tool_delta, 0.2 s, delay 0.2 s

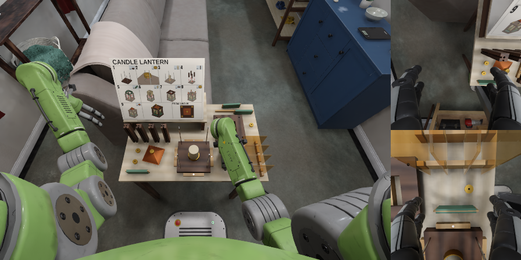R 159 797 325, 22 97 0, 1 0 -100, 126, tips 19 -73 147, 18 73 147, -18 73 147, -18 -73 147. L -480 625 406, 0 100 0, 100 0 0, 126, tips 18 74 147, 18 -74 147, -18 -74 147, -18 74 147. Base. Camera 1671, 0 87 50, 100 0 0

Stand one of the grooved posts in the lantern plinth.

R503499488499500500500t500500500i500500500m500500500r500500500 L500500500500500500500 B500500500
